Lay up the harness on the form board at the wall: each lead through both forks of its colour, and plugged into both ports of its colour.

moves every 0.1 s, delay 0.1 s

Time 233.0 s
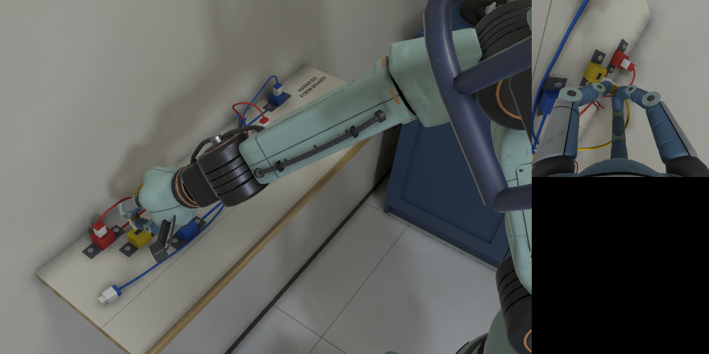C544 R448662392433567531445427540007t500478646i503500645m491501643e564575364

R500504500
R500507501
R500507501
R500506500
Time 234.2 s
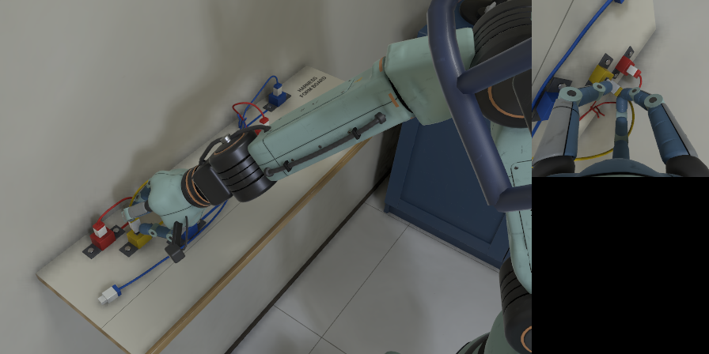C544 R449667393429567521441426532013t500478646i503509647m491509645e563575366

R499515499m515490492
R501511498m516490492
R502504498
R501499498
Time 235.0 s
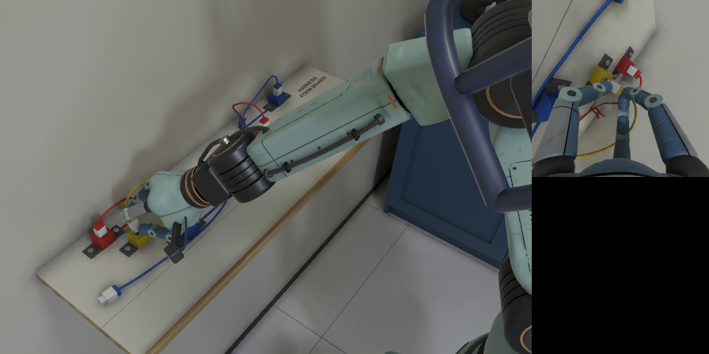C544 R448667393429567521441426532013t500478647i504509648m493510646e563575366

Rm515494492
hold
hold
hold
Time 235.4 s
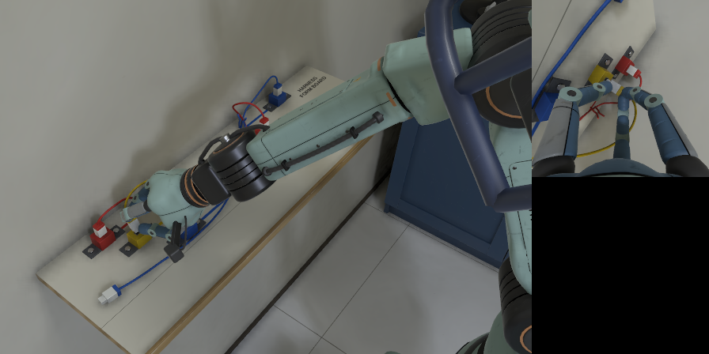C544 R448667393429567521441426532013t500478646i505508648m494509646e563575366

R500505499
hold
Rm515495492
Rm516495492
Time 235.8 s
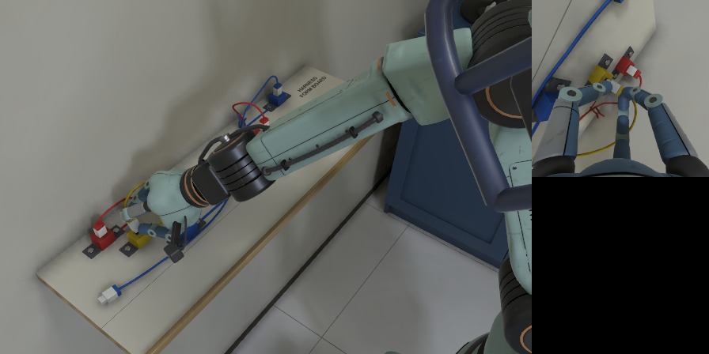C544 R448667393429567521440426532013t500478646i505508648m494510646e563575366

hold
hold
Rm516495492
R501504499
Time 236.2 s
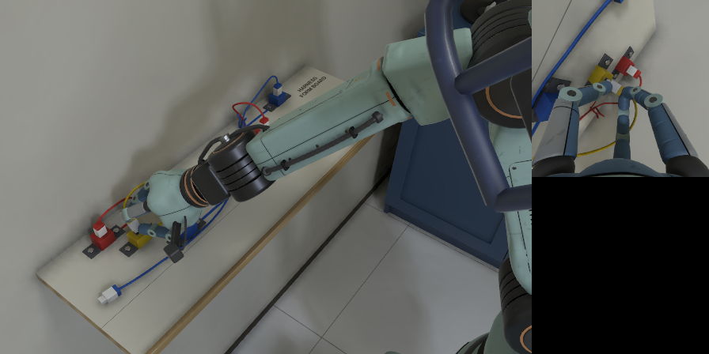C544 R448667393429567521440426532013t500478646i505508648m495510647e563575366

R501501499
R500498500
R500494500
R500491500
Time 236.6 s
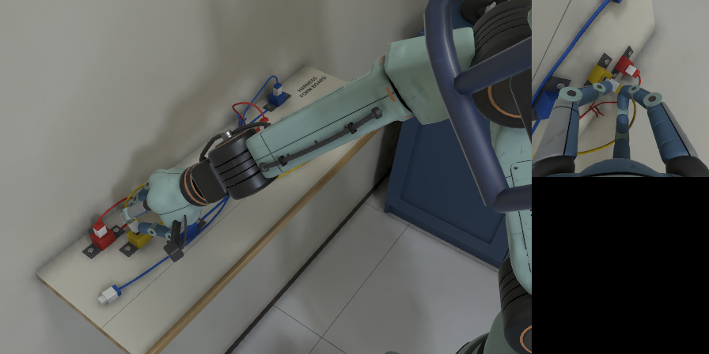C544 R448666393429567521440427532009t500478646i506505648m496507646e564575366

R500491499
R500495499
R500498500
R500499500
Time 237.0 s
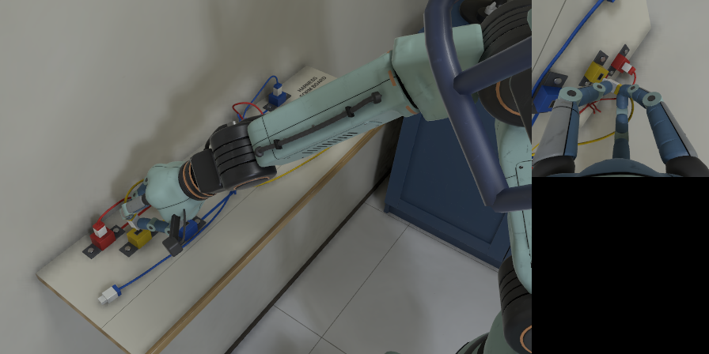C544 R448663392429568521440427532008t500478646i506503648m496506646e565574365

hold
hold
hold
hold
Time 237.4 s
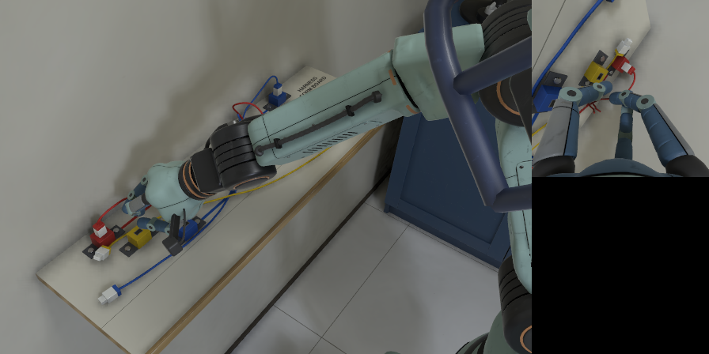C544 R448663392429568521440427532013t500478646i492495638m506510643e566574365

hold
hold
hold
R502499499t500501500i517512507m483499503
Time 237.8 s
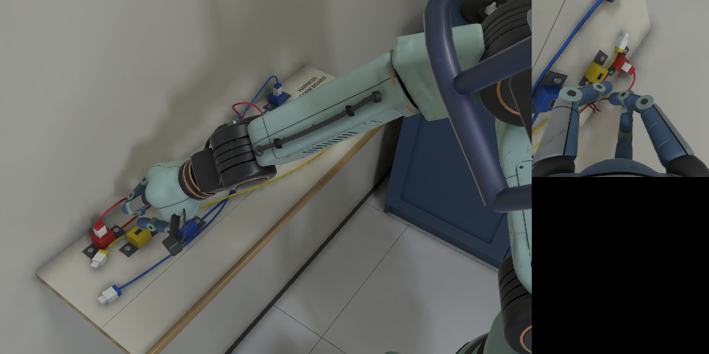C544 R448663392429568521440427532013t500478646i492494638m506510642e566574365

R504497497t500498500i529517508m475504504
R508495493500499500500
R512494488500499498500m487501501
R516496481500497495500
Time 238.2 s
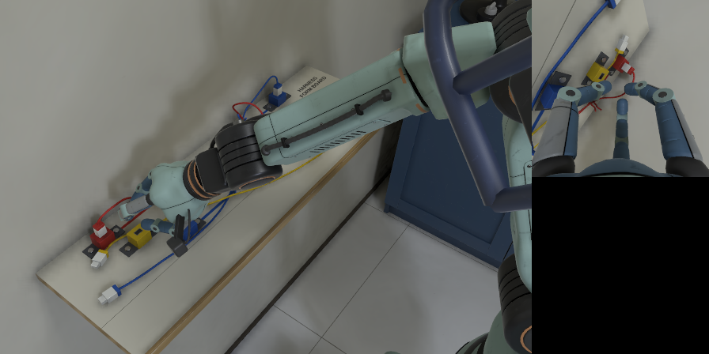C544 R451661390429568520439427532026t500477646i516509646m484513646e568574365

R518499476500494492500i502502501m497499500
R513502475500490488500
R504504476500486484500
R489504484499482480500
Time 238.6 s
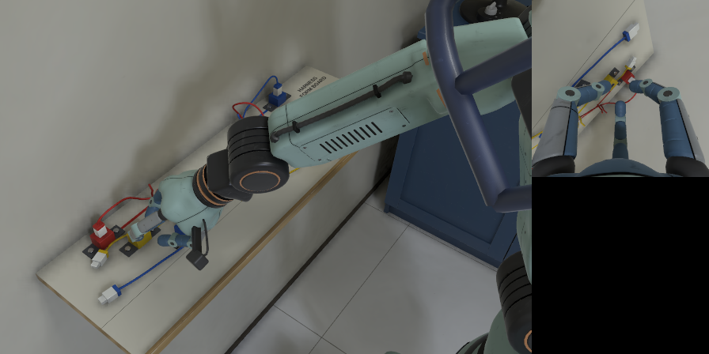C544 R457661380438577514426437524031t500476646i520512647m480512646e573572363

R473503494497478478500
R460504504495476479500
R454507512494476481500
R459512513494479485500
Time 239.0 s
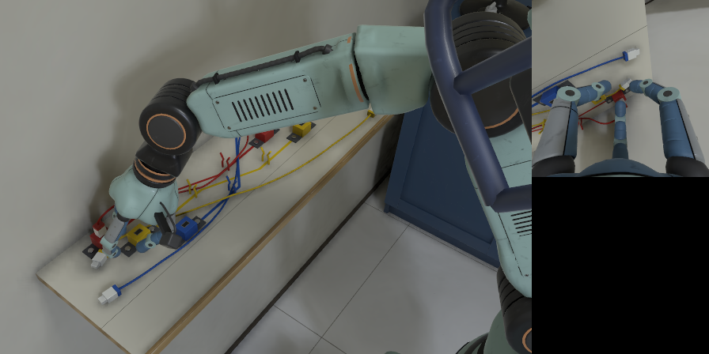C544 R445663378464593493407464499031t500476646i520512647m479512646e555579366

R468515510495484489500
R481514506497490494500
R491511502498494497500
R497507501
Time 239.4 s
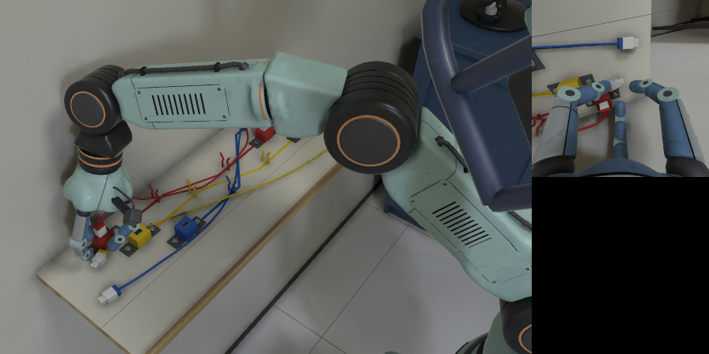C544 R434669381481596480405477480031t500476646i520512647m479512646e531598373

hold
hold
hold
hold
R499505499501501499500t500505500i495497500m504498500
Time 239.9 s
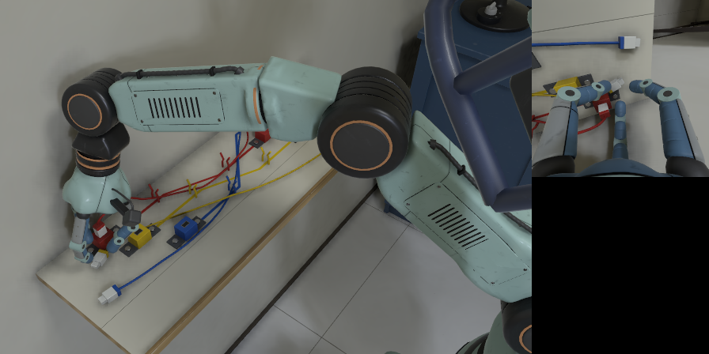C544 R434670381482596480405477479031t500476646i520512647m479512646e529600373

R499510499503502498500
R498515498504503498500t500505500i495497500m504498500
R498516498504504498500t500505500i495497500m504498500
R498512499503503498500t500505500i495497500m504498500
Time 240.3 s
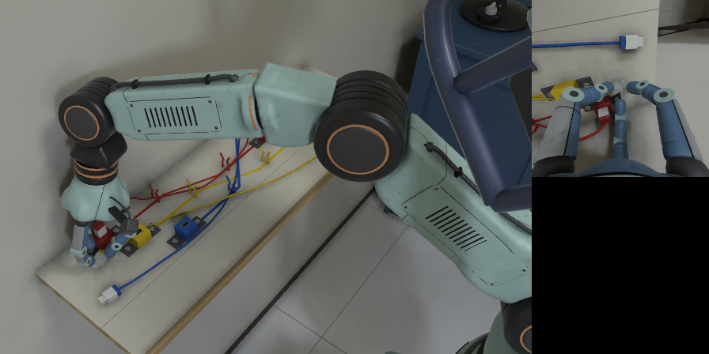C544 R433674381483597483404480481022t500481646i516509647m483510646e528601372

R499506500t500505500i495497499m504498500
Rt500499500i495497499m499500500
Rt500499500i495497500
R500503500i498498500
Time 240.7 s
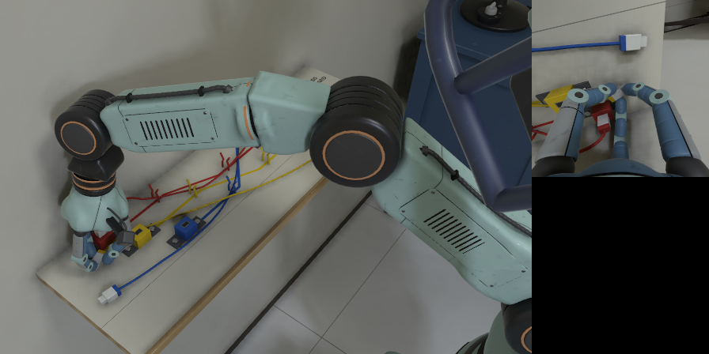C544 R433677381484598487403482483015t500485647i511507647m485510647e527603372

Rt500506498i495497497m506496498
R500503500t500510496i491495494m512493495
Rt500512494i487492491m515491492
Rt500511495m513490492
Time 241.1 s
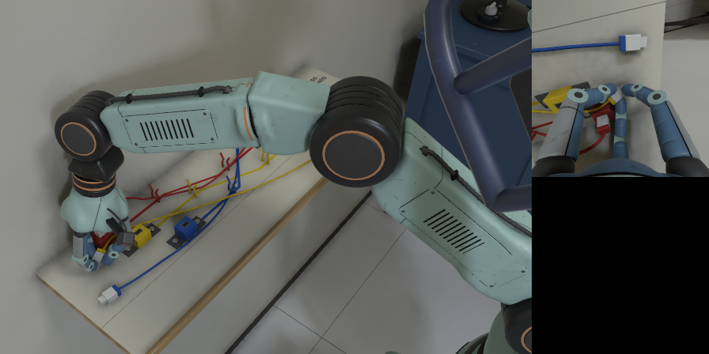C544 R433677381484598486403482483012t500486646i509506647m486510646e527603372

Ri489494493
Ri493496496m512489492
Ri496497498m513489492
hold
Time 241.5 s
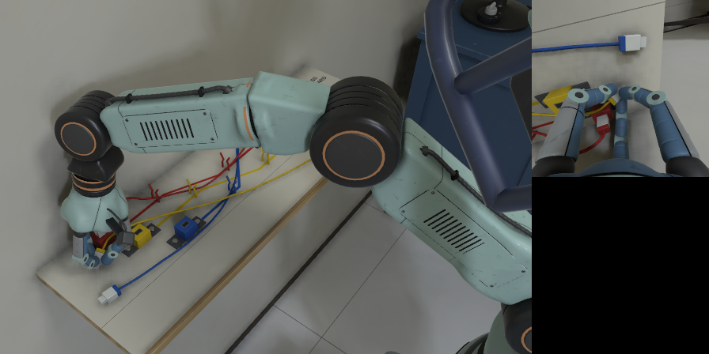C544 R433677381484598486403482483008t500486646i505503643m487510646e527603372

hold
R500501498i496498499m512488492
R500498496
R501492491
R503485487t500512494i497498499m512487492
